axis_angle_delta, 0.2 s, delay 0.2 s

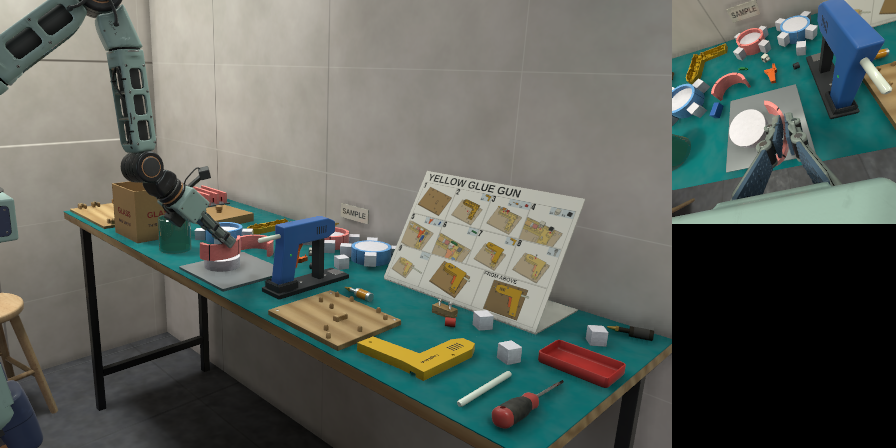R 551 -90 113, 72 2 -70, 3 -100 0, 6. Base. Camera -171 -1268 520, 65 71 -26, 74 -67 2

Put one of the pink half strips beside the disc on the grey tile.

position: 1.2 0.1 -1.2; rotation: -0.24 0.95 -0.21 0.1; gripper: 0.6
base: 0.0 0.0 0.0
